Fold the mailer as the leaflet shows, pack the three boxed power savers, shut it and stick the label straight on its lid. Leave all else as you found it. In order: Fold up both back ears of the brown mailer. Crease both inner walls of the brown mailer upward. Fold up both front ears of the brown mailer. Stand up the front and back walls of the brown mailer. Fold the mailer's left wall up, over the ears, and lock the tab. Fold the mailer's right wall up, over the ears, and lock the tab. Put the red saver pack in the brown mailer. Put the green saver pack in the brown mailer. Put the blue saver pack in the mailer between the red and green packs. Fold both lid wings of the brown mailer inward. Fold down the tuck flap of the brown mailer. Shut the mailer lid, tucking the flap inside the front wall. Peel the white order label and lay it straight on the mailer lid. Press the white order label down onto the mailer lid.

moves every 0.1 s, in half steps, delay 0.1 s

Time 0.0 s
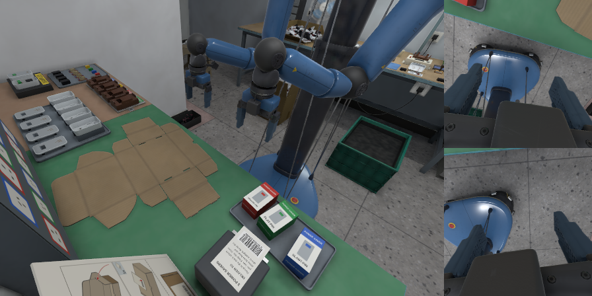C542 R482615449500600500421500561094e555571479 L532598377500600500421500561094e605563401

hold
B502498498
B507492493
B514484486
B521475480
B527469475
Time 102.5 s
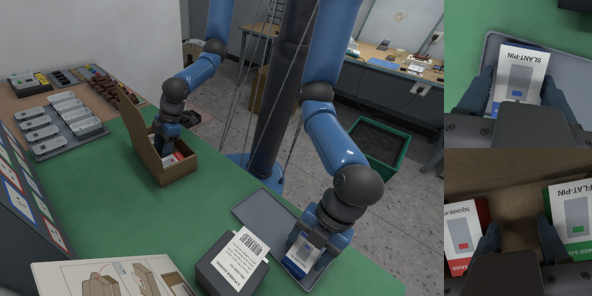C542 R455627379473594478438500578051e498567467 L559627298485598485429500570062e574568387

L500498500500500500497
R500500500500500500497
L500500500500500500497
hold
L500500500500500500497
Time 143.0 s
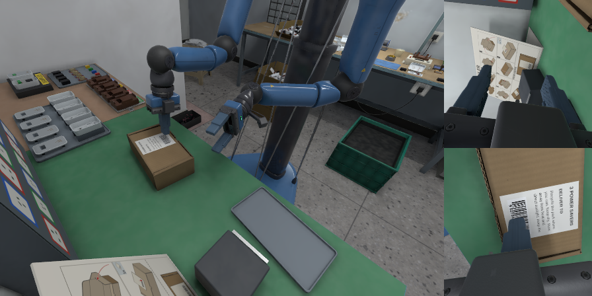C542 R459609389497598480421486440005e508563464 L501594358449524418520597516070e610570412

R467456592500500500540
R464464595500500500537
R464468595
R463466593
R463466593
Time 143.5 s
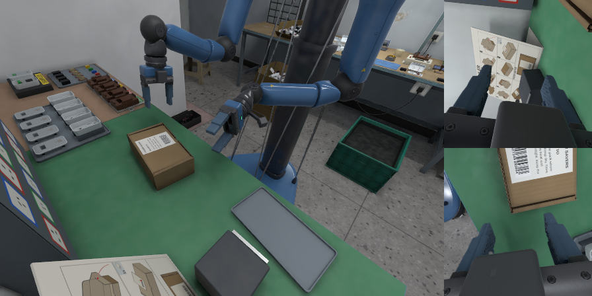C542 R449596415497598480421485440071e508566476 L501594359449524418520597516070e610570412

R466468586
R481480555
R494494521
R499500502
hold
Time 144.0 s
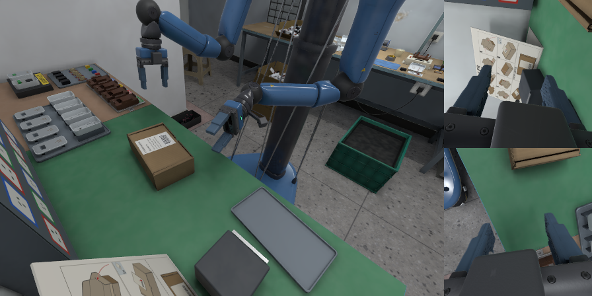C542 R444590430497598480422486440071e507567480 L501594359449524418520597516070e610570412

hold
hold
hold
hold
hold
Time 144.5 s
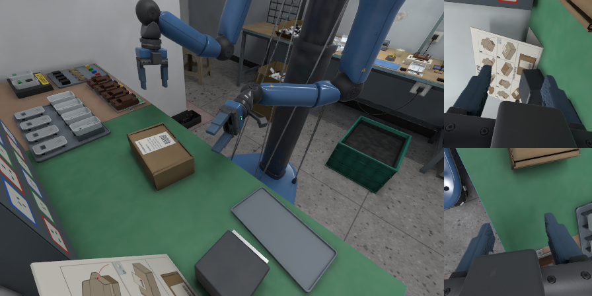C542 R444590429497598480421486440071e506567480 L501594358449524418520597516070e610570412

hold
hold
hold
hold
hold
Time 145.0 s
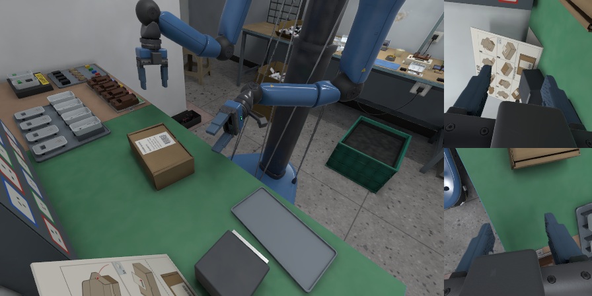C542 R444590429497598480421486440071e506567480 L501594358449524418520597516070e610570412

hold
hold
hold
hold
hold
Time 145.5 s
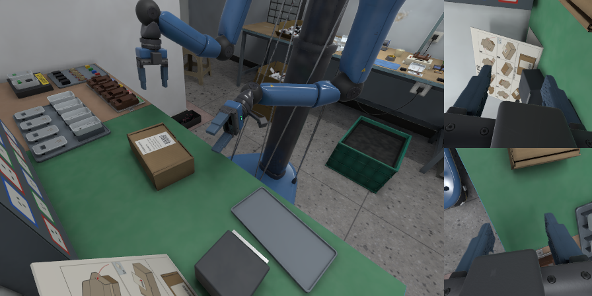C542 R444590429497598480421486440071e506567480 L501594358449524418520597516070e610570412

done
